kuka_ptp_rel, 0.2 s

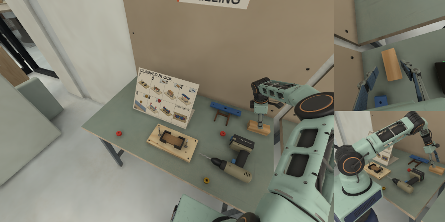R joints 19 72 38 60 -71 64 -57, 709 -124 92, 12 -41 -91, -99 -3 -12, 77. Torso joints 418. Base. Head 26 49. Camera -10 169 772, 59 29 -75, 43 -90 0

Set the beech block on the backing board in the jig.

PTP_REL {A1 0.19, A2 0.65, A3 -0.32, A4 -0.39, A5 -0.17, A6 -0.56, A7 -0.22}
